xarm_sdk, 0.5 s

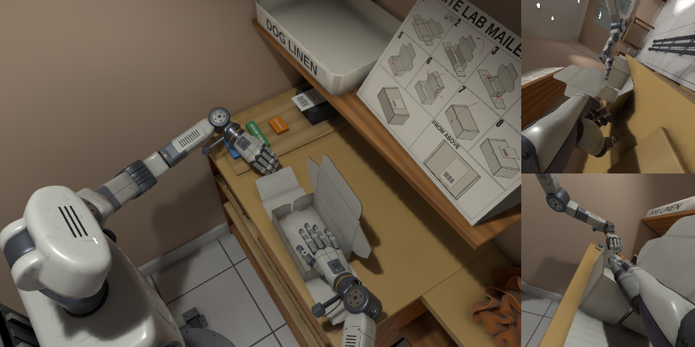R 517 -80 807, 0 47 -88, 29 84 45, 29, tips 55 104 74, 27 143 97, 4 153 102, -17 142 102, -40 123 85. L 610 252 832, 38 -47 -79, 18 88 -44, 24, tips 15 -27 124, 21 -65 125, 4 -67 125, -12 -68 122, -28 -70 110. Base. Camera 189 -404 1894, 30 50 -81, 79 -60 -8
right.set_servo_cartesian([517.4, -79.9, 807.0, 152.7, -8.0, 165.0])
right.set_gripper_position(258)
right.move_thumb(54.6, 104.1, 74.2)
right.move_index(26.7, 143.1, 97.2)
right.move_middle(4.2, 153.5, 102.2)
right.move_ring(-17.3, 141.7, 101.6)
right.move_little(-39.8, 122.6, 85.2)
left.set_servo_cartesian([610.3, 252.3, 831.7, -151.1, 24.9, -178.1])
left.set_gripper_position(209)
left.move_thumb(14.7, -27.2, 124.0)
left.move_index(20.9, -64.6, 124.9)
left.move_middle(4.2, -67.2, 125.1)
left.move_ring(-12.1, -67.8, 121.7)
left.move_little(-27.8, -69.6, 109.5)
base.move(0.0, 0.0, 0.0)

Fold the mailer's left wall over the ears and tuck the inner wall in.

right.set_servo_cartesian([514.2, -78.4, 792.2, 151.9, -8.8, 165.2])
right.set_gripper_position(263)
right.move_thumb(56.2, 103.5, 74.3)
right.move_index(26.5, 142.9, 98.0)
right.move_middle(4.3, 152.9, 102.7)
right.move_ring(-17.5, 144.6, 97.7)
right.move_little(-40.3, 122.1, 85.6)
left.set_servo_cartesian([607.9, 230.5, 856.7, -150.1, 24.6, -178.5])
left.set_gripper_position(381)
left.move_thumb(14.8, -19.2, 123.9)
left.move_index(20.7, -80.4, 124.6)
left.move_middle(4.2, -74.2, 125.1)
left.move_ring(-12.1, -74.6, 121.7)
left.move_little(-27.8, -77.3, 109.5)
